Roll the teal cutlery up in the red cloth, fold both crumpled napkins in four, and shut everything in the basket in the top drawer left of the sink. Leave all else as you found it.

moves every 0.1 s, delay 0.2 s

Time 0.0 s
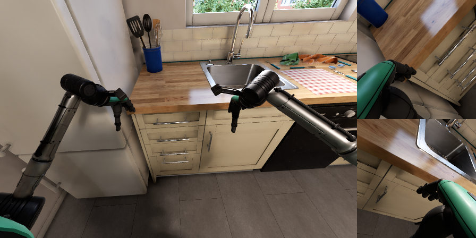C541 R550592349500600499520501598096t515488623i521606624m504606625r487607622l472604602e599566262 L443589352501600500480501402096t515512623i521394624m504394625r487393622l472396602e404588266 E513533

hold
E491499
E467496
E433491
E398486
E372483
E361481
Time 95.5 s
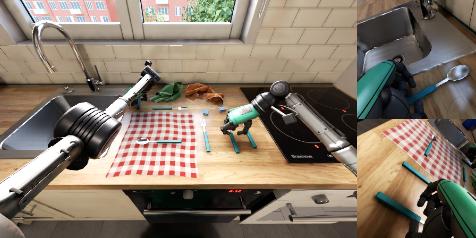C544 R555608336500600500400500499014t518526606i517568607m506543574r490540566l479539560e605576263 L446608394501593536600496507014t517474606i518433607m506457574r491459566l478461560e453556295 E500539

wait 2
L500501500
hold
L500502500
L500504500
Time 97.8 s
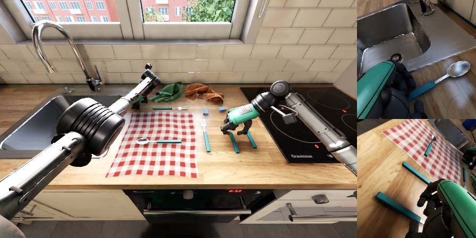C544 R555608336500600500400500499014t518526606i517568607m506543574r490540566l479539560e605576263 L446612395502593536600495507013t517474606i517433608m506457574r491459566l478461560e456554295 E500539

R499504500500500499500 Li500499500
R500505500
R500505500
R500505500
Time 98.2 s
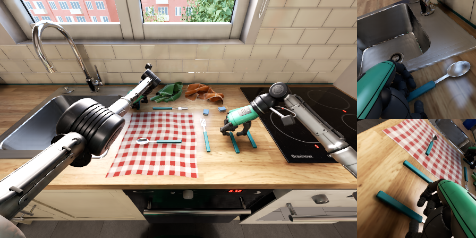C544 R555610336500600499400500500014t518526606i517568607m506543574r490540566l479539560e605576263 L446612395502593536600495507014t517474606i517433608m506457574r491459566l478461560e456554295 E500539

R499505500500500499500
R499505500
R499505500
R500505500
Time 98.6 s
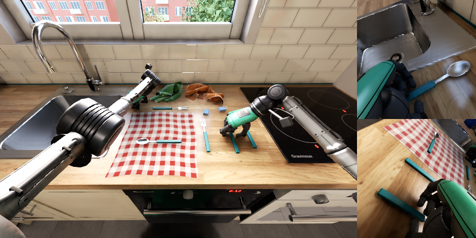C544 R555612336501600499400501499014t518526606i517568607m506543574r490540566l479539560e605576263 L446612395502593536600495507014t517474606i517433608m506457574r491459566l478461560e455554295 E500539

R500505500501500499500 Li499500500
R500499500500500500500
Ri500501502
R500499500500500500500
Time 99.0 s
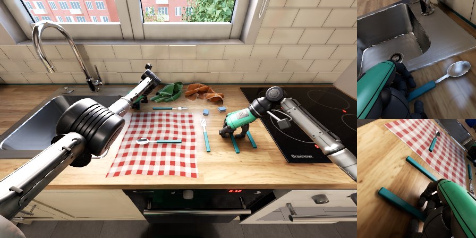C544 R555614336501600500400501500014t518526606i518567606m506543574r490540566l479539560e604577263 L446612395502593536600495507014t517474606i517433608m506457574r491459566l478461560e456554296 E500539

hold
Li500501500
Ri499500500
Rt500503500i500497500 Lt500497500i500503500
